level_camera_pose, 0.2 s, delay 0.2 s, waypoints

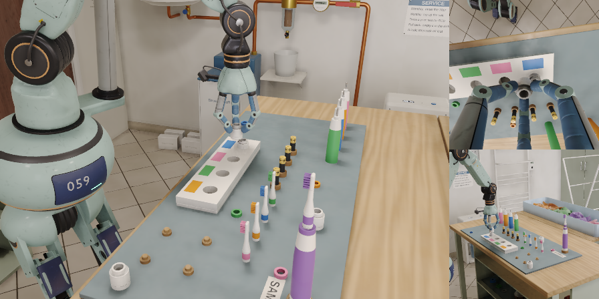R 28 387 941, 1 100 1, 84 -1 54, 25, tips 0 -20 146, 18 10 146, -17 10 146. Base. Camera 486, 0 43 90, 100 0 0
R507597485501600501584499554025t500500500i500500500m500500500 B500500500

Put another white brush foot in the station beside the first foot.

R505602473501600500577500564009t500508497i491494496m510494495
